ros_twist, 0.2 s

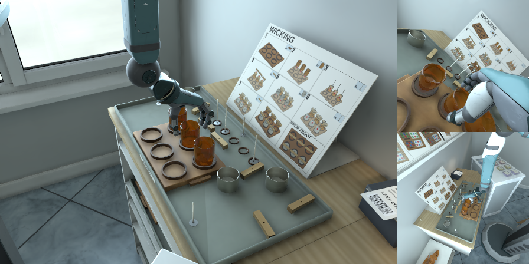R 505 182 82, 3 2 -100, 94 34 4, 66, tips 15 6 125, 21 87 125, 4 87 126. Camera 426 -598 627, 11 81 -58, 99 -13 0

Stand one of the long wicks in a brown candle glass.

twist: {linear: {x: 0.001, y: 0.001, z: 0.070}, angular: {x: 0.00, y: 0.00, z: 0.00}}
gripper: {position: 0.066}
thumb: {thumb_x: 0.000, thumb_y: 0.000, thumb_z: 0.000}
index: {index_x: 0.000, index_y: 0.000, index_z: 0.000}
middle: {middle_x: 0.000, middle_y: 0.000, middle_z: 0.000}
